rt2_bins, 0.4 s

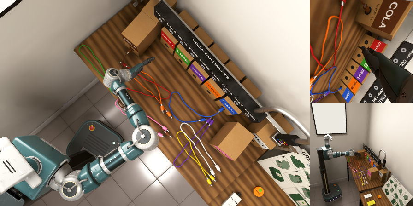R 629 -152 167, 19 -88 -44, 86 36 -36, 30, tips 55 104 74, 27 143 97, 4 153 102, -18 145 97, -40 122 85. Base. Camera 445 -289 1338, 8 4 -100, 56 -83 1

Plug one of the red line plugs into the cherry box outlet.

0 163 130 128 119 134 161 176 128 128 128 128 128 128 128 128 128 128 128 128 128 128 128 128 128 128
